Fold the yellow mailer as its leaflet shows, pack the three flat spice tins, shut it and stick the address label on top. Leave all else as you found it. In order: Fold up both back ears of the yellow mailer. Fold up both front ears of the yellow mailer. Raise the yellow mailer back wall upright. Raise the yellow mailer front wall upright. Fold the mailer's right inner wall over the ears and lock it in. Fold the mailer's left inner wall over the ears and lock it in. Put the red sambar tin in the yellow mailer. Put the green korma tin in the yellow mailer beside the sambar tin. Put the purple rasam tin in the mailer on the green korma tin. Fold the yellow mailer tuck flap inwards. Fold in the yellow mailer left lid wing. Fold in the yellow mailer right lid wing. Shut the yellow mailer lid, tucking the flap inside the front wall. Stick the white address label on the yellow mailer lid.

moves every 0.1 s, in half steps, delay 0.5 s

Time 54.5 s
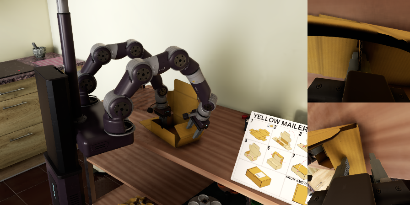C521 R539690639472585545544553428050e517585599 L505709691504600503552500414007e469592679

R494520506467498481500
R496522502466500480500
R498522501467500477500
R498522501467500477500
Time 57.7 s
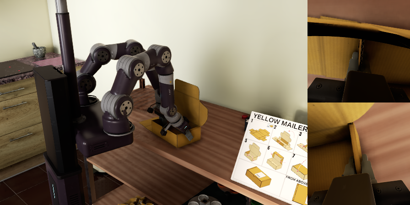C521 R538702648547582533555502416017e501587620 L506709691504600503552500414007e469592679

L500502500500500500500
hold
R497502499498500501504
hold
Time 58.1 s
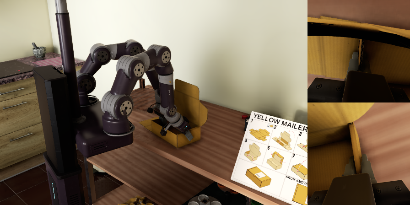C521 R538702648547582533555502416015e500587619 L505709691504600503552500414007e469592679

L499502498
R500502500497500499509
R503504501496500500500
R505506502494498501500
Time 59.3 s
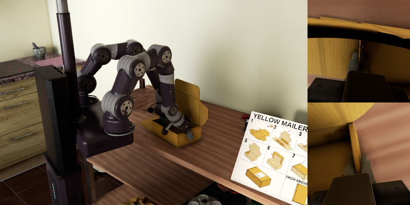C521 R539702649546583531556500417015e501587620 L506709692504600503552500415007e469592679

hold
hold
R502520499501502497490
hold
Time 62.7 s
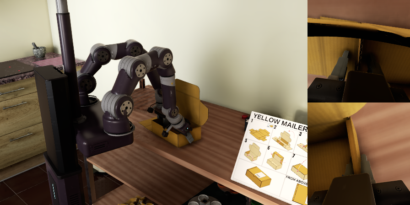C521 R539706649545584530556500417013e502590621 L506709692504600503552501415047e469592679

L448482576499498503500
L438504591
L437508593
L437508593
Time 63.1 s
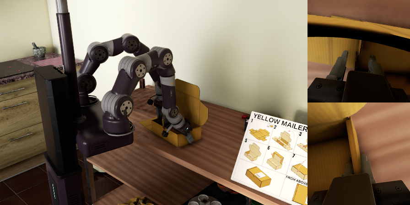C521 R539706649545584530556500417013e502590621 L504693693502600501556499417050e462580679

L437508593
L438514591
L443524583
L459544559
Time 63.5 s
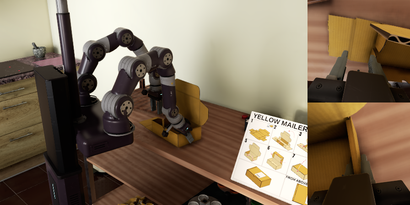C521 R539706649545585529556500417013e502590621 L495689706501600500557499418050e457578685

L476562536
L490572515
L496570505
L500554500
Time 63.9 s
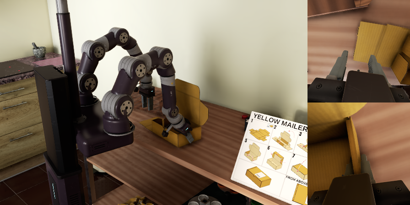C521 R539706649545585529556499417013e502590621 L482691725501600499557499418050e450579697

L500534500
L501518497
hold
L499510498
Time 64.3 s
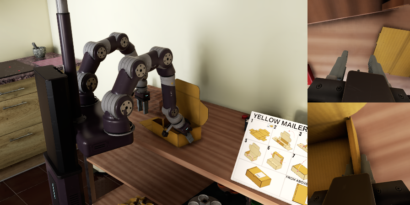C521 R539706649545585529556499417013e502590621 L476703733500600499557499418050e450588705

hold
L501510497
L506508494
L515506490500502500500
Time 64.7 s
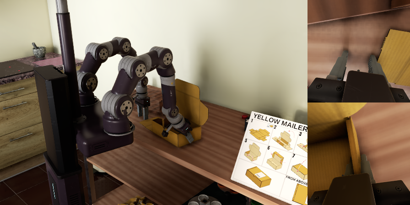C521 R539706649544585529556499417013e502590621 L476710734500600500557500418050e452593707

L518506483
L520506482
L515498485
L509490491497498499500
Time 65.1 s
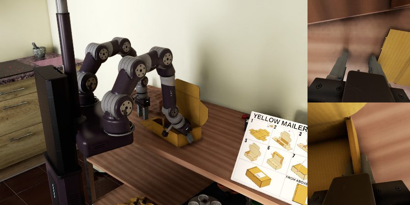C521 R539706649544585529556499417013e502590621 L476710734500600500557500418050e452593707

L509476486489500492500
L508466482479500486500
L512466475472500481500
L517472473466500480500
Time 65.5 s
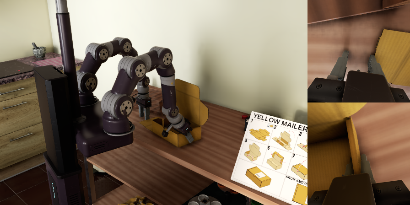C521 R539706649544585529556499417013e502590621 L478710732500600500556500417048e453593706

L521478464465500478500
L528484455465498478500
L533496448468498479500
L533510448473500483500
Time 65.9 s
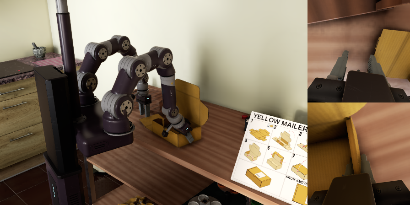C521 R539706649545585529555499417013e502590621 L480704730508599489556487418049e450590707

L528520464482500487500
L517520477489500492500
L514502476494500497500
L519476472
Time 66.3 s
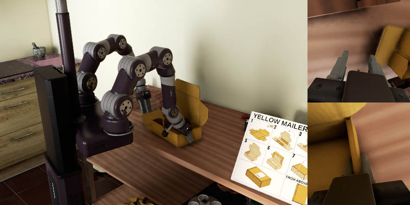C521 R539706649544585529555499417013e502590621 L484699723523592467552460424050e447591710

L524460464
L528458460
L530462454
L533470452
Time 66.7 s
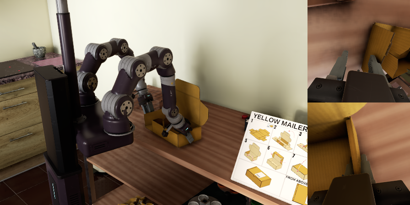C521 R539706649544585529555499417013e502590621 L488702718528587459548450428050e448595711

L535480451497500499500
L535486451496500497500
L533494452495500496500
L533502452493500495500
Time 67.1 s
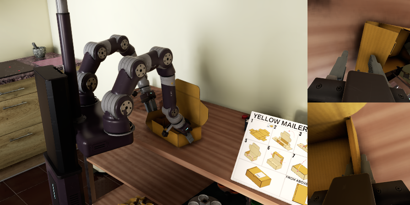C521 R539706649544585529556499417013e502590621 L493695710528587459549450428050e449590706

L532504453490500494500
L531502456493500495500
L526502463500500500500
L518504474507500505500
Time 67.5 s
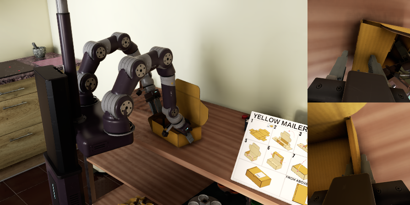C521 R539706649545585529555499417013e502590621 L501690699529585457548448429050e453585698

L510512485518500513500
L506518490528500519500
L506522490532500521500
L507526492532500521500
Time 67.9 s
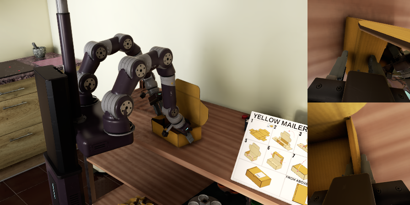C521 R539706649544585529555499417013e502590621 L506691691532583453546444432051e456587695

L507530492531500520500
L506532494532498517500
L505530497531498511500
L506530499530498502500
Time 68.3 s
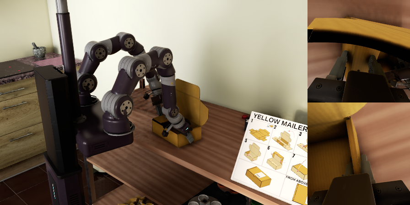C521 R539706649544585529555499417013e502590621 L508693689520593470552463423051e460583687

L506528503522498486497
L506526503514498472508
L502524508511496465490
L500518513512496464500
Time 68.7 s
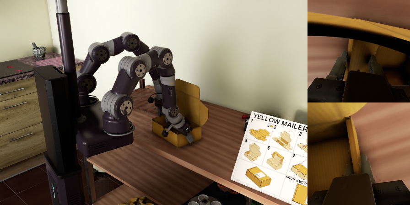C521 R539706649544585529555499417013e502590621 L508697688508599491556488418051e465583681

L498512517512496464500
R503516501 L497506515513496466500
L496502514516498475500
L497498511520498487500
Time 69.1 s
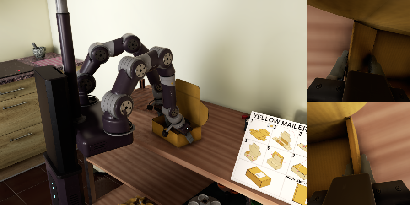C521 R539706649544585529555499417013e502590621 L509701689520598506556494417050e467584677

L499494512521498493509
L498494513520498496500
L499496510514498497500
hold
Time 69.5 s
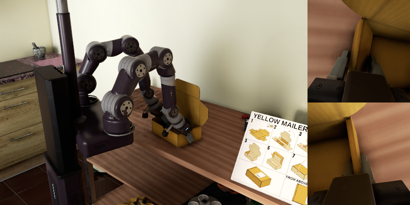C521 R539706649544585529556500417013e502590621 L508704692543589515556487418043e464586677

hold
hold
hold
hold
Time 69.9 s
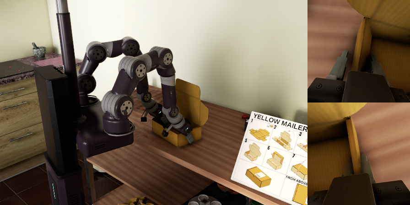C521 R539706649544585529555500417013e502590621 L508703693548583528556496417051e465588674

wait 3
R504502503506500494527 L498498505505500502463
R505486504509500500500 L498500508506502503500
R504472503507500508500 L499504507505500502500
R500462500499498519500 L497508504503500501500
R495450496486498525500 L496510497
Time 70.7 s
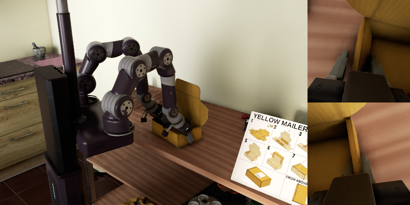C521 R539706649544585529555500417013e502590621 L508703693548583528556496417051e466588673

R494442497480498527500 L496518497
R492446502481498524500 L495522498
R497460499483498518500 L496524497
R500468496484500513500 L496524497
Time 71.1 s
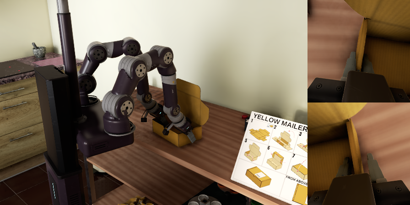C521 R540702650540586531555505417040e502585618 L508704695547583530556499417016e466588673

R499468498487500514500 L496526497
R497464499485500519500
R496460497479500525500
R497468499482500521500
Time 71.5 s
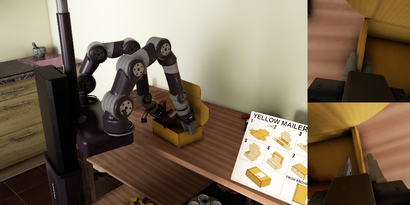C521 R538692649525594522556505417040e500577615 L508704695547583531556499417016e466589673

R498482501
hold
hold
hold
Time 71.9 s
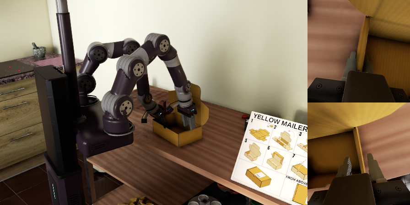C521 R538685648514598512555502417040e499573614 L508705695546583530556499417015e467589674

hold
hold
L497520499503500496493
L497522499503500496493
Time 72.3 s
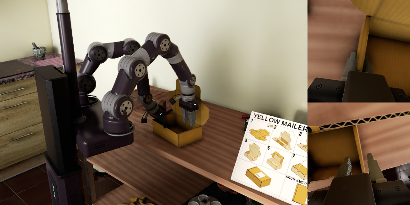C521 R537681648505600504555501417040e499573615 L508705694545584530556500417015e467589674

L498520501503502496493
L498520501503500496493
L498520501503500496494
hold
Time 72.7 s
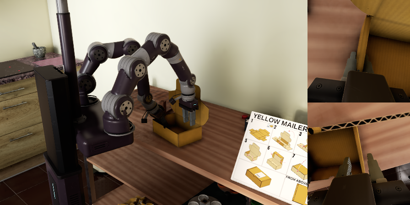C521 R538681648505600504555501417040e499573615 L508705694545584530556500417015e467589674

hold
hold
L498526501503498496508
L498530501
L498534501503500496508
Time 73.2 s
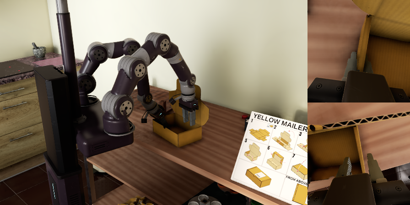C521 R538681648505600504555501417040e499573615 L508705694545584529555499417013e467589674

L498536501
L498536501
hold
hold
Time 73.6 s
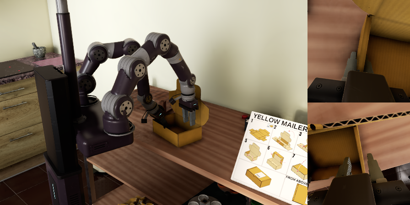C521 R537681648505600504555501417040e499573615 L508706694545584530556500417014e467590674

hold
hold
hold
L499512503502500492526
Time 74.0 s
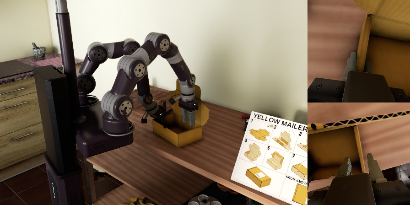C521 R537681648505600504555501417040e499573615 L508706694545584529555499417014e467590674

L498490501497500490500
L500474500485500492500
L499460498473500501500
L492448498477502517500
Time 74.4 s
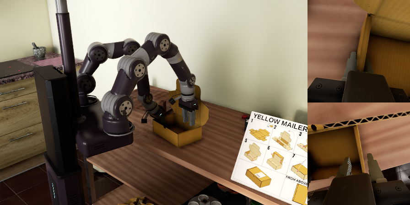C521 R537681648505600504555501417040e499573615 L508706694545585529555499417014e467590674

L490440499485504531500
L494434497488504536500
L495434496487504539500
L495438496487502539500
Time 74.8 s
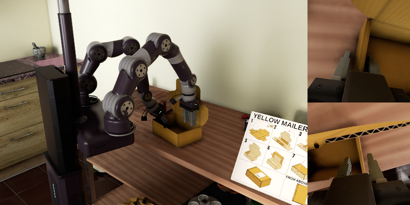C521 R538681648505600504555501417040e499573615 L508703694546586521555491417040e464587675

L493450495487502534500
L494468497490500524500
L496486497
L498496496499500503500
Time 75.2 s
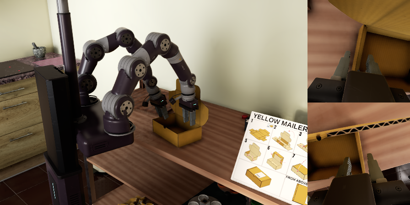C521 R538681648505600504555501417040e499573615 L507691694527596510555493417040e459576677

hold
R496498493 L492500502500500500536
R485494460496500502500 L463500524500498500500
R472490427496502505500 L433500548499496503500
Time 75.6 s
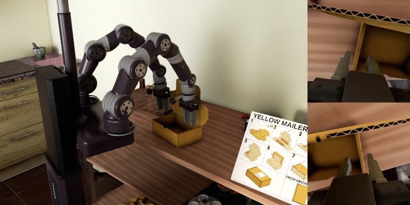C521 R538681648505600504555501417040e499573615 L506682693507600502556498417040e458572677

R464488408497504506500 L414498560499496503500
R464488404495504507500 L411498562499496503500
R466488403493502508500 L412500564499494503500
R466486403493502508500 L413500563499494503500
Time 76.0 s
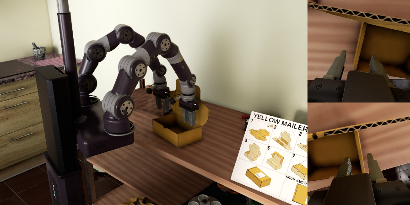C521 R537681645505600503555500417040e499572613 L503682695507600502556498417076e457572678

R464486404495504507500 L413500563502494504500
R465488410495504507500 L412498564502494504500
R478492442 L412498564
L412500564500496504500
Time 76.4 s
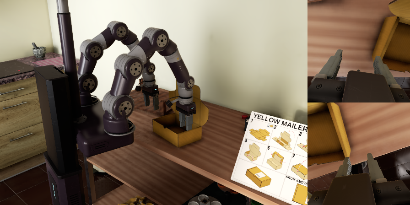C521 R530679626500600500553500415040e496565603 L486682708505600501559498419076e448568685

R498500496 L412502564500494504500
L413504563500494504500
L412512561500496504500
L414522560500496504500
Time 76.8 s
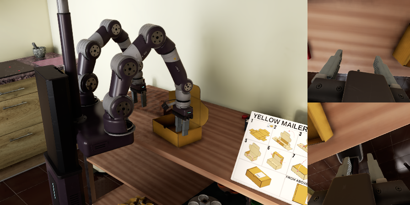C521 R524677610496600498551501414040e493561596 L470682720504600501562498421076e441567690

L419534560502494504500
L421546556
L425552554501496502500
L429552550499496503500
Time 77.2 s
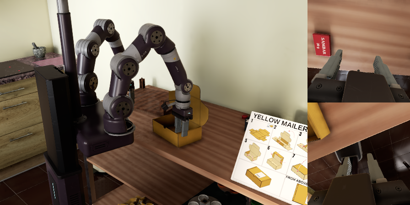C521 R524677609495600497551500414040e493561594 L453683733503600500564498423076e432568698

L454534529
L482512510
hold
hold
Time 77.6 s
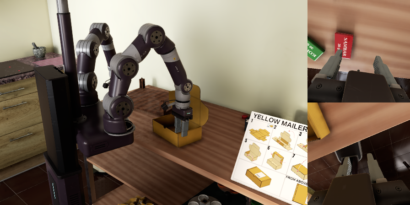C521 R524677609495600497551500414040e493561594 L436691745501600500567499425076e425574708

L499498498
hold
R498498496
hold
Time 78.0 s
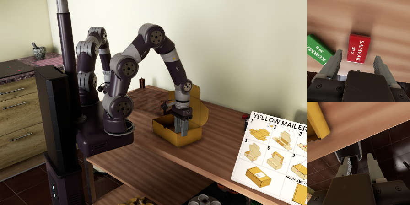C521 R524676609495600497551500414040e493561594 L429697751500600499568499426076e420580716

hold
hold
L496518497503500501495
L495536498
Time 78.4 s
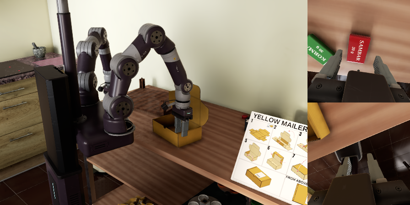C521 R524676609495600497551500414040e493561594 L429697751500600499568499426076e420580716

L495542498
L496534497
L498530496
L498526496
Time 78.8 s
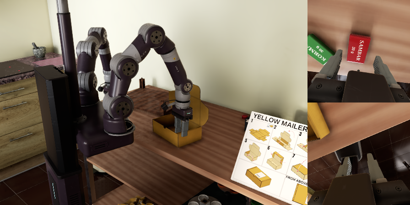C521 R524676609495600497551500414040e493561594 L429697751500600500568500426076e420580715

L498514496
hold
hold
L499498498
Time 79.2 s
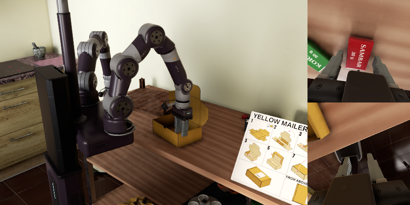C521 R524676609495600497551500414040e493561594 L428707751500600500568500426071e421587720

hold
L499498498500500500494
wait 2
L499498498500500500494
hold
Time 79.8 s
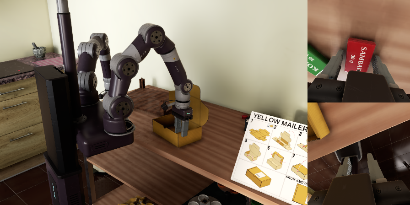C521 R524676609495600497551500414040e493561594 L428709750500600501568501426071e421589720

L501498497500500500494
hold
L499498498500500500494
hold
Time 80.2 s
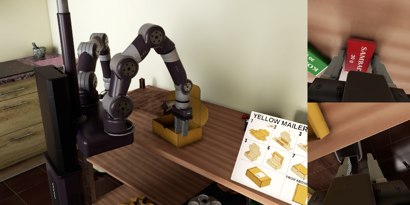C521 R524676609495600497551500414040e493561594 L428709750500600500568500426059e421589720

L499498498500500500494
L501484497
L501458497
L516442483
L544444460500502500500
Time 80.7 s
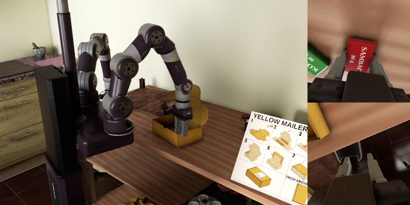C521 R524676609495600497551500414040e493561594 L428709751500600500568500426055e421589720

Re499500498 L568454441500504500500e542454459
L579464432499504498500
L582468429499504498500
L581470427499504498500
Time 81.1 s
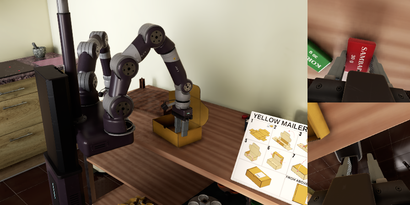C521 R524676609495600497551500414040e493561594 L428704750500600500568501426055e421586719

R498498496500500500500 L583470426499506498500
L584470428497506499500
L584472428497504499500
L584474428499504498500
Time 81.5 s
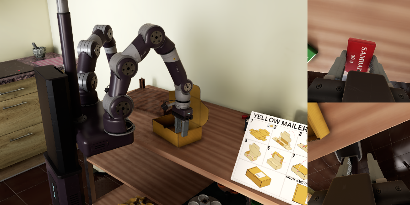C521 R524677609495600497551500414040e493561594 L444694737499600501566501425055e431575707

L584478425499506498500
L585482427
L585490427497504499500
L585496427497506499500
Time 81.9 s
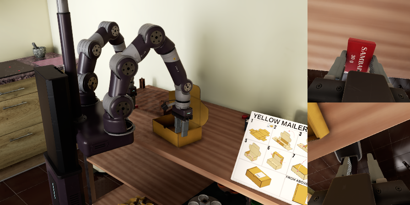C521 R524676608495600497551500414040e493561594 L461688722499600501563501422055e440570696

L585498427
L587498426499504498500
L587498426499506498500
L587498426
